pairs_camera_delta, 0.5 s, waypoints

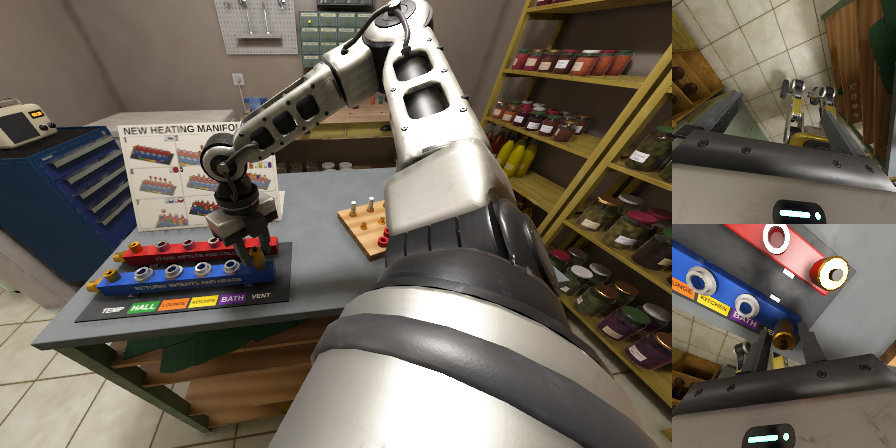R -168 62 471, 0 78 62, 63 -48 61, 39. L -359 206 -85, 0 78 62, 47 -55 69, 110. Base. Head -62 38. Camera 427, 0 -78 -62

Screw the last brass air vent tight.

R: position x=+0 y=+0 z=+0 rotation rx=+0.0 ry=-48.5 rz=-38.4 | L: position x=+0 y=+0 z=+0 | base forward=+0 left=+0 turn_left=+0.0
